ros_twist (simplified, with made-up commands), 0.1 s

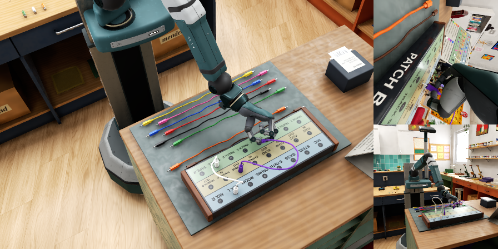R 699 270 100, 82 -24 -52, 28 96 0, 1, tips 19 34 106, 19 56 108, 7 44 63. Base. Camera 1245 -135 1147, -56 16 -81, 38 92 -7

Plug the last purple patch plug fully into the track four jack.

twist: {linear: {x: 0.000, y: 0.000, z: 0.000}, angular: {x: 0.00, y: 0.00, z: 0.00}}
gripper: {position: 0.000}
thumb: {thumb_x: 0.000, thumb_y: 0.000, thumb_z: 0.000}
index: {index_x: 0.000, index_y: 0.000, index_z: 0.000}
middle: {middle_x: 0.000, middle_y: 0.000, middle_z: 0.000}
cmd_vel: {linear: {x: 0.000, y: 0.000}, angular: {z: 0.00}}
